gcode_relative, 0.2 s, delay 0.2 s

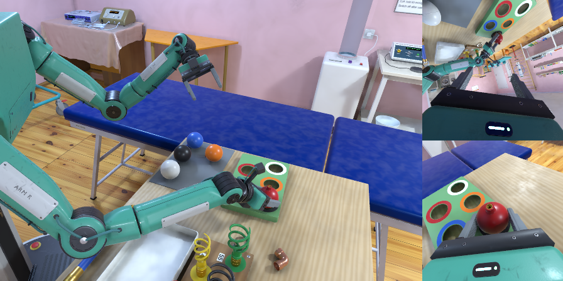R 853 -230 53, 78 29 -55, 36 -93 2, 68. L 701 66 304, 26 -82 -52, 91 3 41, 90. Camera 493 -893 731, 20 82 -54, 98 -21 4

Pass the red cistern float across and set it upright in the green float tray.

T1 G91 G1 X-0.2 Y0.1 Z-1.0 A0.0 B0.0 C0.0 S57.6
T2 G91 G1 X-0.4 Y0.1 Z0.2
